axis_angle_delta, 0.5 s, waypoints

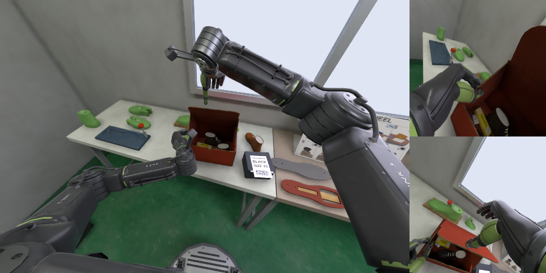R 592 67 359, 18 4 -98, 98 -7 18, 78, tips 15 1 126, 21 93 126, 4 95 126, -13 93 122, -27 93 108. L 566 153 155, 86 -26 -43, -33 -94 -9, 0, tips 15 -38 125, 24 -52 126, 6 -50 124, -10 -43 56, -22 -42 51. Base. Camera 105 13 607, 70 10 -70, 14 -99 0

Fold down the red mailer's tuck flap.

right position: 1.0 3.5 -2.7; rotation: -0.57 0.00 0.82 6.4; gripper: 6.5; thumb: 0.0 0.5 -0.1; index: 0.0 -0.5 0.0; middle: 0.0 -0.5 0.0; ring: 0.0 -0.2 0.0; little: 0.0 -0.1 0.0
left position: 0.0 0.0 0.0; rotation: 0.69 0.00 -0.72 0.3; thumb: -0.2 -2.9 -1.3; index: -0.6 1.9 -0.9; middle: 0.0 0.3 -0.2; ring: 0.0 0.0 0.0; little: 0.1 0.1 0.1
